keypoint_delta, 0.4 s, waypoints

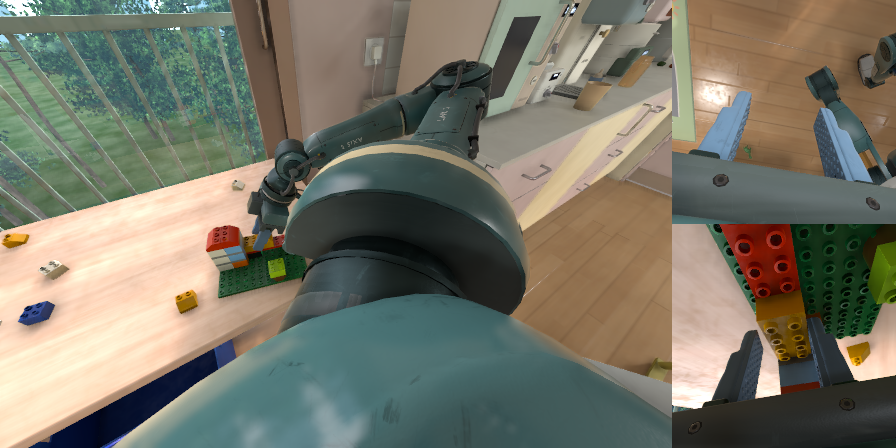R -179 387 344, -48 87 -13, 29 2 -96, 39. L -404 219 -140, 0 100 0, 87 0 50, 54. Base. Head -71 45. Camera 439, 0 71 71, 100 0 0

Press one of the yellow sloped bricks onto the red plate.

R500497500499501503502499495 L500500501500500500500500499 B500500500
